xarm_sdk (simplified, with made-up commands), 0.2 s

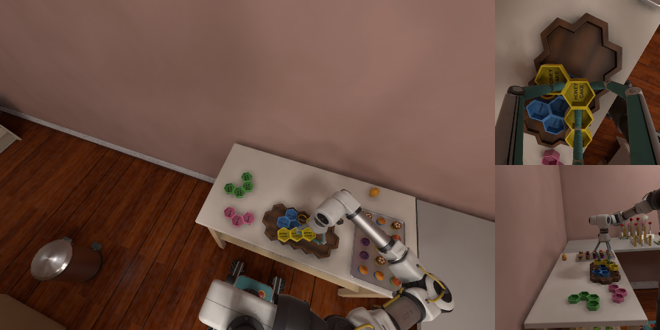R 391 -161 73, 0 0 -100, -99 14 0, 56, tips 0 -34 198, 29 17 199, -31 20 199. Base. Camera 61 16 1089, 48 19 -85, 35 -94 0
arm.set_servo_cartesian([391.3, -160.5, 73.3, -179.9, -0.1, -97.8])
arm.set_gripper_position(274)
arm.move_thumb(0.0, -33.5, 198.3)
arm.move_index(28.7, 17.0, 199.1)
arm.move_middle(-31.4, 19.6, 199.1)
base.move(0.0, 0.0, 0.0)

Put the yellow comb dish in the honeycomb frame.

arm.set_servo_cartesian([361.7, -180.6, 71.2, -180.0, 0.0, -115.8])
arm.set_gripper_position(202)
arm.move_thumb(0.0, -6.4, 191.0)
arm.move_index(-7.1, -3.3, 186.1)
arm.move_middle(5.3, -1.8, 186.1)
